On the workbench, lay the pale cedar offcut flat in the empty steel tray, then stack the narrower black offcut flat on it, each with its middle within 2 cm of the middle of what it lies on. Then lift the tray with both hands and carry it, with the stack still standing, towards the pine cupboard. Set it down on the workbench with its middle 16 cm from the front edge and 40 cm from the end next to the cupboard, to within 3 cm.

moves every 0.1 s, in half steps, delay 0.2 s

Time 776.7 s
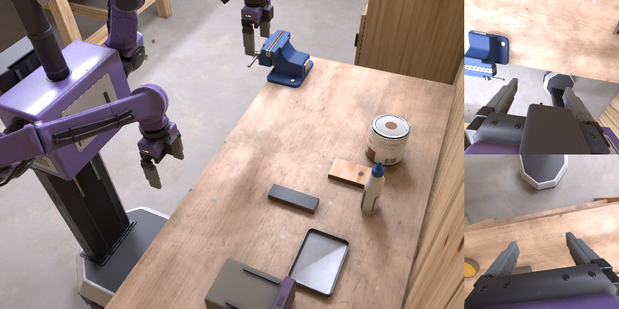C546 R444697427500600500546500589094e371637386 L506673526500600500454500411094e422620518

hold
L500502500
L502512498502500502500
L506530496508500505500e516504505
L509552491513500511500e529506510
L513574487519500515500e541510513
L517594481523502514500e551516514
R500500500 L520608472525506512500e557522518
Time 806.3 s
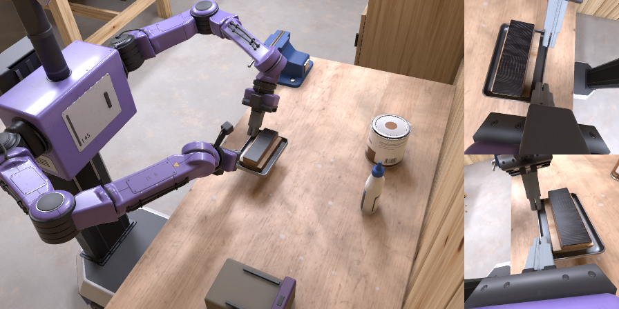C546 R488721464539565566586500449002e395678384 L499722484471582451414500551002e465675578

R558498608502504496500 L558500606
R558496606502504496500 L558498604500504498500
R558498604502504498500 L556500602500504498500
R553504596502506498500 L553506594
R546514585 L546516583502504500500
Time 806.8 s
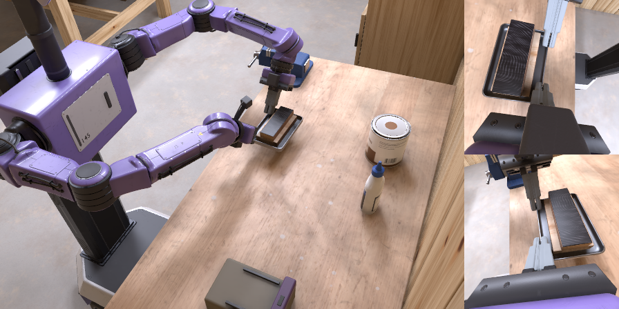C546 R501721488540564565585500447002e410679405 L513722508469582451415500553002e462676584

R535530560 L535532560
R523544536 L521546537
R511552517 L509554515e502522498
R504548506 L502550506
R502538500 L498542500
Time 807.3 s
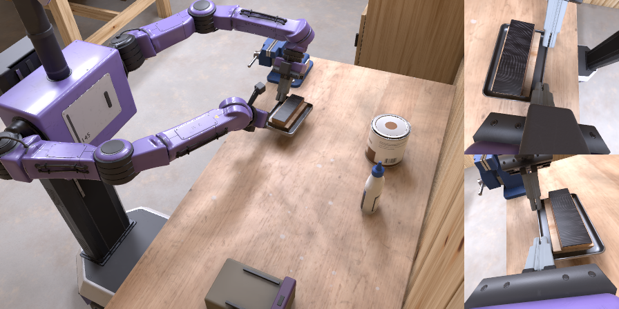C546 R510726506542564565584500446002e416684425 L523727525469582452416500554002e462678583

R502528500 L498530498
R502514498 L498518498
hold
R500500498
hold
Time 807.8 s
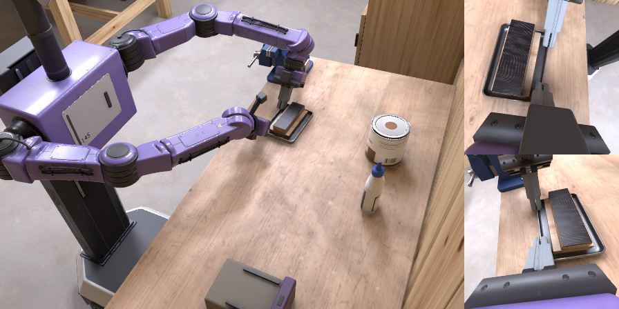C546 R511735506542564565584500446002e416689427 L523735526469582452416500554002e463681583

hold
R502500500498500502513 L498502498500502500513
hold
hold
hold
R500496498 L500498498
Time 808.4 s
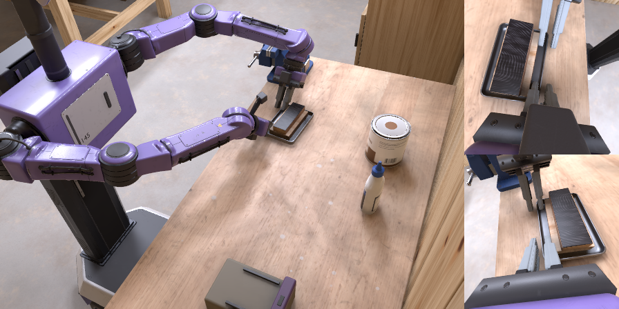C546 R511735506541564564584500446015e417689428 L523735526469582452416500555015e463681583

R500474498 L500478498
R496448498 L500450502
R480418499 L491418515
R458400499e490426451 L480398530
R440392498e479410437 L471392544
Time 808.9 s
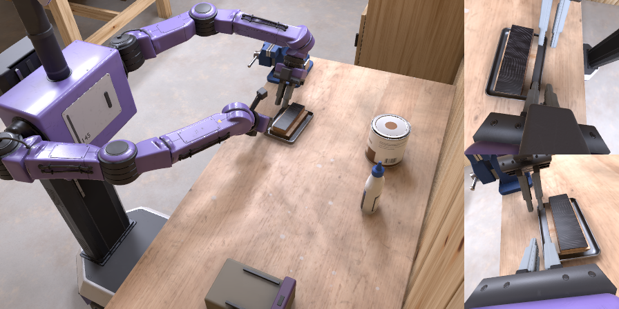C546 R511729506542565564584500445015e417687427 L523730526469582452416500555015e463680583

R430398497 L468398553
R438416499500500500500 L472416548
R452438500 L479438538
R472466500 L488464521
hold
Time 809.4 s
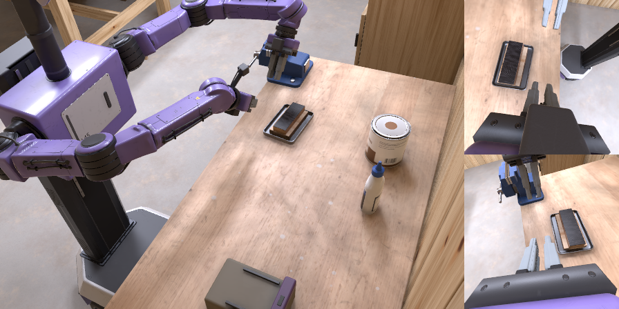C546 R498708506542564564584499445015e413669416 L517709536469582452416501555015e457675591

hold
R500498500 L500500500
hold
hold
hold
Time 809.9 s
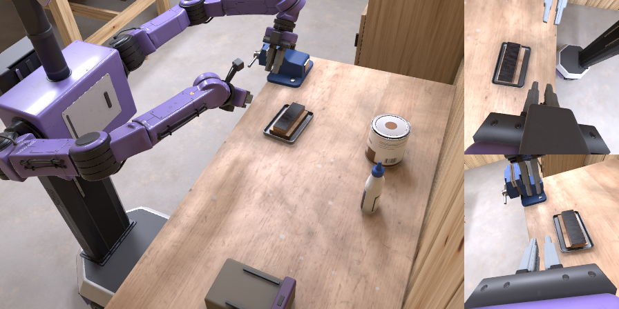C546 R496705506542565564584500445015e411666413 L516706537469582452416500555015e455674592

hold
hold
hold
hold
hold
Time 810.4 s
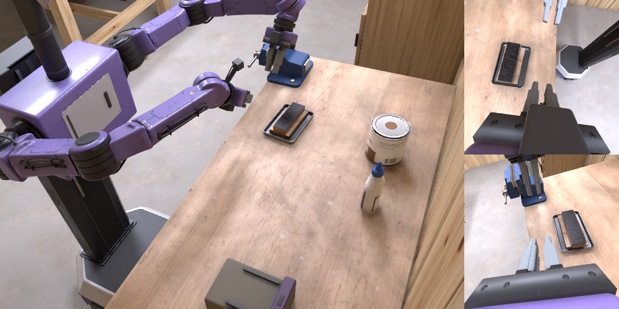C546 R496705506542565564584500445015e411666413 L516706537469582452416500555015e455674592

hold
hold
hold
hold
hold
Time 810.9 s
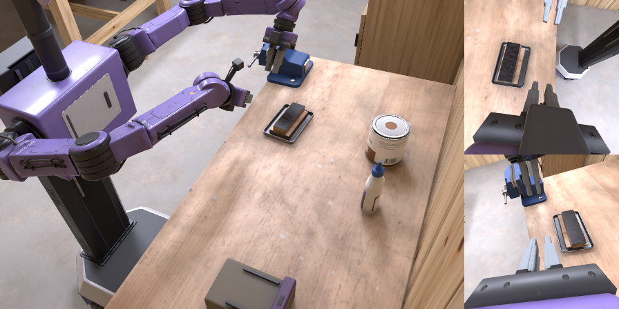C546 R496705506542565564584500445015e411666413 L516706537469582452416500555015e455674592

done
